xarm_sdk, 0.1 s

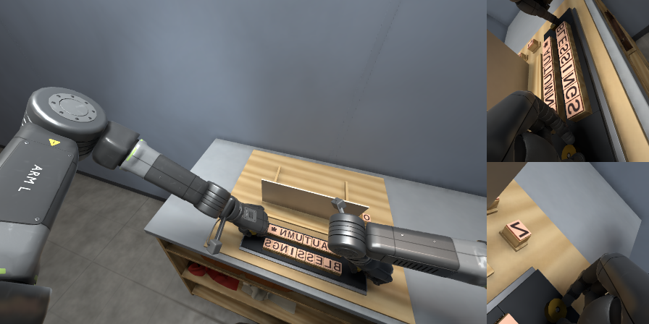R 313 -282 903, -1 0 -100, 3 -100 0, 4, tips 11 34 123, 16 61 124, 6 45 62, -10 43 56, -22 42 51. L 379 14 906, 21 0 -98, -3 100 0, 4, tips 18 -34 123, 16 -62 125, 7 -44 65, -10 -42 59, -22 -41 53. Base. Head 7 42. Camera 71 9 1486, 73 9 -67, 12 -99 0
right.set_servo_cartesian([312.9, -282.4, 903.1, 179.9, 0.5, 1.9])
right.set_gripper_position(39)
right.move_thumb(10.9, 33.6, 122.9)
right.move_index(15.5, 61.5, 124.3)
right.move_middle(6.4, 44.6, 62.2)
right.move_ring(-10.0, 43.1, 56.0)
right.move_little(-21.8, 41.5, 50.7)
left.set_servo_cartesian([379.4, 13.9, 906.0, -179.9, 12.0, -178.5])
left.set_gripper_position(39)
left.move_thumb(18.3, -33.7, 123.3)
left.move_index(16.1, -62.0, 124.8)
left.move_middle(6.7, -44.2, 65.5)
left.move_ring(-9.7, -41.6, 58.5)
left.move_little(-21.7, -40.7, 52.8)
base.move(0.0, 0.0, 0.0)
head.move(6.9, 42.3)

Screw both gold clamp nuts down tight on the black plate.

right.set_servo_cartesian([317.9, -281.6, 903.2, 180.1, -0.1, 1.7])
right.set_gripper_position(26)
right.move_thumb(11.9, 34.6, 122.9)
right.move_index(15.5, 61.5, 123.3)
right.move_middle(6.3, 44.7, 62.3)
right.move_ring(-10.0, 42.1, 56.0)
right.move_little(-21.3, 41.5, 50.6)
left.set_servo_cartesian([384.6, 13.9, 905.5, -180.1, 12.1, -177.9])
left.set_gripper_position(31)
left.move_thumb(18.3, -34.7, 123.3)
left.move_index(16.1, -60.0, 124.8)
left.move_middle(6.7, -44.2, 64.5)
left.move_ring(-9.8, -41.7, 58.3)
left.move_little(-21.7, -40.7, 51.8)
base.move(0.1, 0.0, 0.0)
